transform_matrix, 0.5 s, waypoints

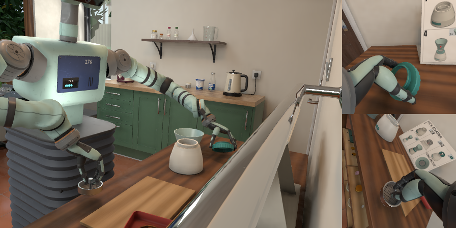R 382 -198 67, 0 0 -100, 79 62 0, 6, tips 13 30 105, 18 49 106, 3 49 105. L 554 347 57, 34 -51 -79, -83 -56 0, 81, tips 12 11 103, 18 -89 104, 3 -86 106. Base. Camera 919 -658 417, -52 83 -22, 84 54 6
right matrix: -0.617 0.787 -0.002 0.382 0.787 0.617 -0.003 -0.198 -0.001 -0.004 -1.000 0.067; gripper: 0.006; thumb: 0.013 0.030 0.105; index: 0.018 0.049 0.106; middle: 0.003 0.049 0.105
left matrix: 0.440 -0.830 0.343 0.554 -0.653 -0.558 -0.512 0.347 0.616 0.001 -0.788 0.057; gripper: 0.081; thumb: 0.012 0.011 0.103; index: 0.018 -0.089 0.104; middle: 0.003 -0.086 0.106
base: 0.000 0.000 0.000

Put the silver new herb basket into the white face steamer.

right matrix: -0.618 0.786 -0.003 0.383 0.786 0.618 -0.003 -0.197 0.000 -0.004 -1.000 0.071; gripper: 0.000; thumb: 0.014 0.040 0.101; index: 0.018 0.042 0.104; middle: 0.003 0.045 0.103
left gripper: 0.071; thumb: 0.012 -0.002 0.106; index: 0.018 -0.084 0.105; middle: 0.004 -0.082 0.105
